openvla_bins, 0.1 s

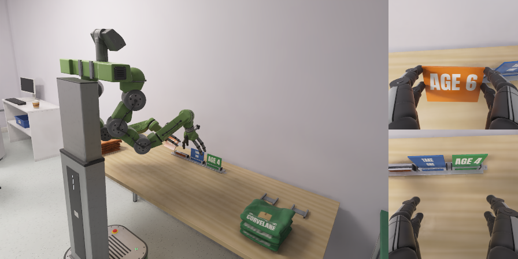R -1 125 1511, 18 82 55, 78 22 -58, 126, tips 19 -72 147, 18 72 146, -18 72 147, -18 -72 147. L -169 85 1788, 49 48 73, 72 25 -65, 114, tips 18 65 148, 18 -65 148, -18 -65 148, -18 65 148. Base. Camera 733, 6 -96 -29

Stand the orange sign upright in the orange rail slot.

128 128 128 128 128 128 255 128 128 128 128 128 128 128 128 128 128 128 128 134 128 128 136 129 120 202 128 128 128 128 128 128 128 128 128 128 128 128 128 128 128
